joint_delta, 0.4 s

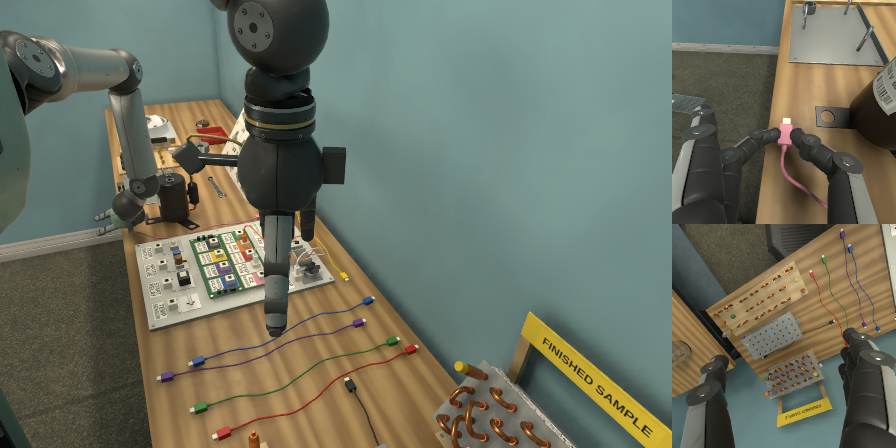R joints 141 20 -127 94 -72 46 65, 540 -146 522, 0 0 -100, 0 100 0, 126, tips 0 -75 145, 23 74 147, 0 74 147, -23 74 147. L joints 32 82 -117 97 -45 -50 -39, -13 690 41, -36 67 -65, 90 43 -6, 8, tips 0 15 143, 23 -85 142, 0 -11 144, -23 -84 142. Torso joints 927. Base. Camera 574 -517 807, 4 85 -53, 100 -2 5

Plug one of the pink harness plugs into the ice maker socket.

R500500500499500500499500 L499682507666605546402492t500467480i500498498m500545465r500507503 B500500500
